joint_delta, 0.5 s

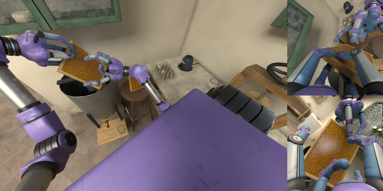R joints 5 12 119 94 -57 46, 624 -97 372, 64 76 9, 75 -64 17, 195, tips 0 -114 178, 64 0 179, 0 124 172, 26 0 113. L joints 49 -13 92 90 -129 94, 689 -45 456, 29 -81 -51, -95 -29 -7, 18, tips 0 19 175, 16 10 173, -4 -19 175, -19 -10 174. Camera 79 -45 721, 47 -37 -80, -62 -79 0

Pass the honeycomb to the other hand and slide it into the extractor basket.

R494733549581559575500t500500500i500500500m500500500r500500500 L527508452521493441485t499478485i474471480m510531477r530529476
